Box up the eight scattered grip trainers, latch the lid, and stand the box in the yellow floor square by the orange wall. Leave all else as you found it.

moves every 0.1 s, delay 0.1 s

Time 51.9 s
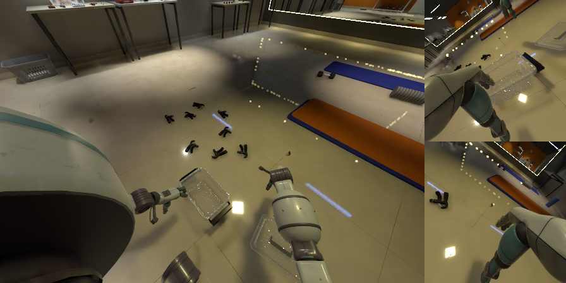C549 R598705350500600500572500569119t521486652i530630654m506630655e571632218 L446714320500600500428500431119t521513652i530370654m506370654e351601240 E546549

hold
R500499500
L500499500
R500499500e502507499 Le498502500
Re504512498 Le497504500
R500500500e505515498 Le497505499
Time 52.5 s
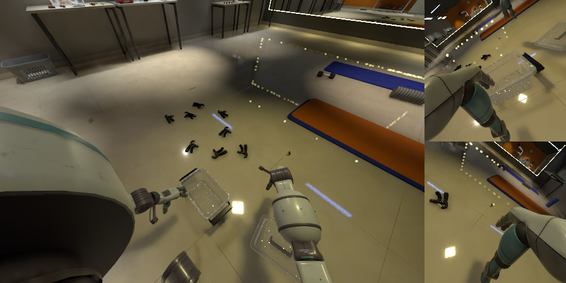C549 R597704351500600500572500569119t521486652i530630654m506630655e571632218 L445713320500600501428500431119t521513652i530370654m506370654e351600240 E546549

Re506515498 Le497504499
Re506518498 Le496505500
Re507521498 Le496506500
R501499500e507522498 Le496506500
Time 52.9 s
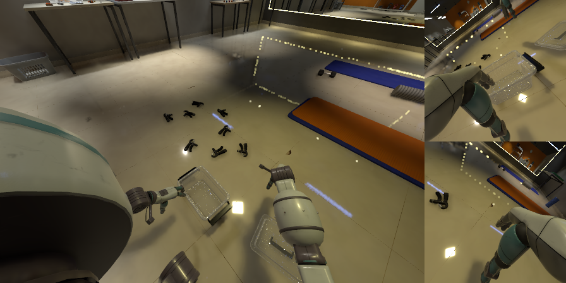C549 R596697349500600500572500569119t521486652i530630654m506630655e571632215 L444706318500600500428500431119t521513652i530370654m506370654e348595238 E546549

Re507523499 Le495506500
R500499500e508524500 L500499500e496506500
Re508524501 Le496506500
Re507523501 Le496505500
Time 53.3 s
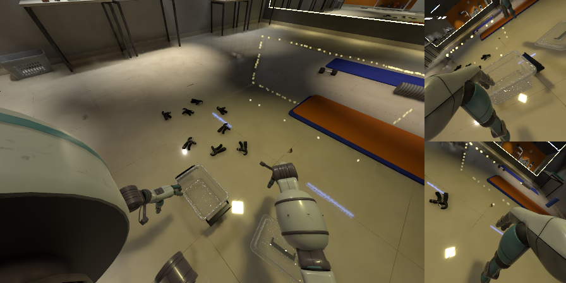C549 R593687346500600500572500569119t521486652i530630654m506630655e572632212 L441696316500600501428500431119t521513652i530370654m506370654e344588236 E546549

R500500500e507522502 Le497505500
Re507522502 L500501500e497505500
Re507521503 Le497504501
Re506520503 Le497504501
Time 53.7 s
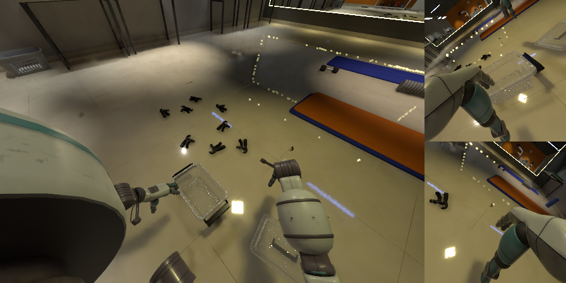C549 R591677344500600500572500569119t521486652i530630654m506630655e572632210 L439686314500600501428500431119t521513652i530370654m506370654e340580233 E546549

R500500500e506518503 Le497503500
Re505517503 Le498504500
Re505514503 Le498503500
R500501500e504510503 L500501500e499502500
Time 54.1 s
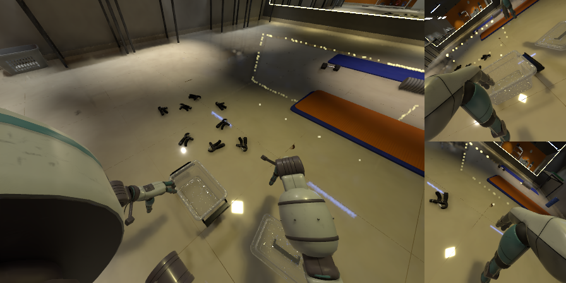C549 R589669342500600500572500569119t521486652i530630654m506630655e573631209 L437677312500600501428500431119t521513652i530370654m506370654e337573232 E546549

Re502507502 Le499502501
Re501506502 Le499502500
R500501500
Re501502501 Le500501500
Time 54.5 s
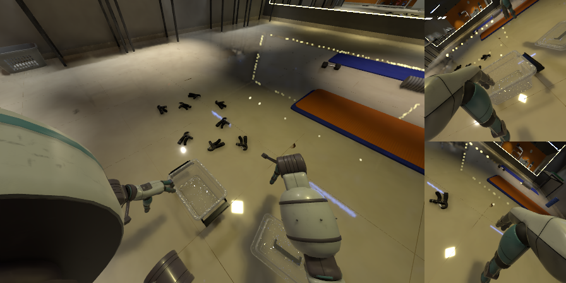C549 R588665342500600500572500569119t521486652i530630654m506630655e573631209 L437674311500600501428500431119t521513652i530370654m506370654e336569231 E546549

hold
hold
hold
E498501
E482508
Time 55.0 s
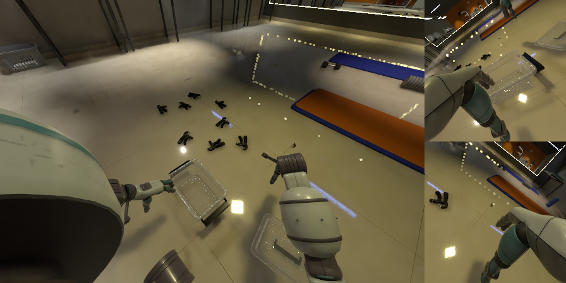C549 R588664342500600500572500569119t521486652i530630654m506630655e574630209 L436673311500600501428500431119t521513652i530370654m506370654e336569231 E546549

E453520
E418535
E389548
E373555
